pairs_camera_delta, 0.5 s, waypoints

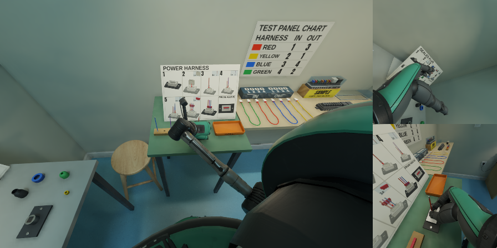R 60 15 678, -9 7 99, 100 -1 9, 0, tips 15 37 125, 17 52 126, 6 44 72, -10 40 64, -22 40 58. L -582 284 55, -6 -82 57, 98 -15 -11, 96, tips 15 12 123, 21 -106 124, 4 -106 125, -13 -107 122, -28 -104 102. Base. Head -29 45. Camera 588, 2 -67 -74

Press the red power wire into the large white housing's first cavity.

R: position x=+0 y=+1 z=+2 thumb thumb_x=+0 thumb_y=+4 thumb_z=-1 index index_x=+0 index_y=+1 index_z=-1 middle middle_x=+0 middle_y=+0 middle_z=+0 ring ring_x=+0 ring_y=+0 ring_z=+0 little little_x=+0 little_y=+0 little_z=+0 | L: position x=+0 y=+0 z=+0 | base forward=+0 left=+0 turn_left=+0.0
